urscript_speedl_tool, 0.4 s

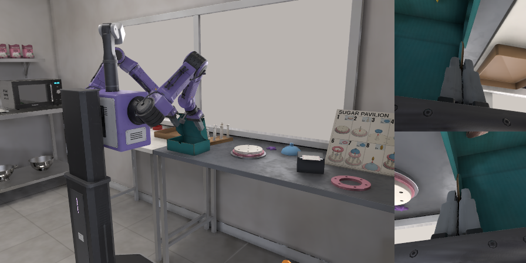R 14 353 1756, 36 82 44, -78 0 62, 6. L -136 353 1881, 37 82 44, -76 -1 65, 6. Base. Camera 505, 0 21 98, 100 2 0

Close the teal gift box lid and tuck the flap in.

speedl(in_tool([0.071, 0.002, 0.014, 0.02, -0.65, 0.09]), a=5) # right
rq_move(239) # right
speedl(in_tool([0.072, 0.003, 0.015, -0.03, -0.62, -0.09]), a=5) # left
rq_move(245) # left
set_base([0.000, 0.000, 0.000])
